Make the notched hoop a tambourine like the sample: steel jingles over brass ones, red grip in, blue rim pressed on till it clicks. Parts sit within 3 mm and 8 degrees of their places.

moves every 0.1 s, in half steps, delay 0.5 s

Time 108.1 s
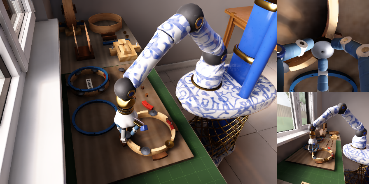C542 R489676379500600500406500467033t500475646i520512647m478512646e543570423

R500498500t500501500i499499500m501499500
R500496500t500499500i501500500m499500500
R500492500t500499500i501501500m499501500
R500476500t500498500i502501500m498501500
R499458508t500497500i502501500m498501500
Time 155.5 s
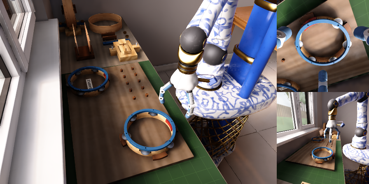C542 R539633383500600500435500424107t500438646i553531647m447531647e580544449

hold
hold
hold
hold
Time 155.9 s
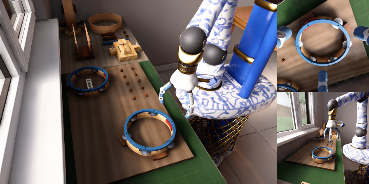C542 R539633383500600500435500424107t500438646i553531647m447531647e580544449

hold
hold
hold
hold
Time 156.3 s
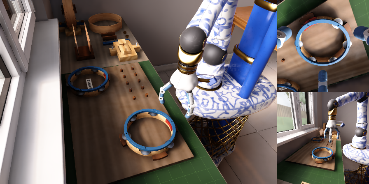C542 R539633383500600500435500424107t500438646i553531647m447531647e580544449

done
